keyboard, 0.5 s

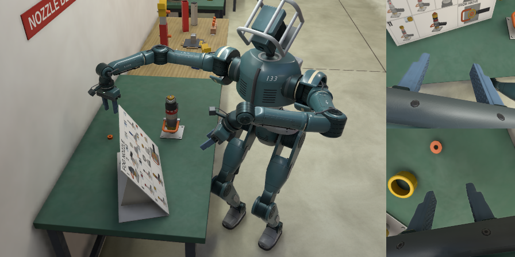R -407 979 1492, 0 100 1, -86 -1 51, 46. L 44 853 1078, -60 76 24, 37 -1 93, 62. Base. Camera 1114, -1 59 80, 100 1 0

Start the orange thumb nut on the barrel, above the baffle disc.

B 1 -2 1.6
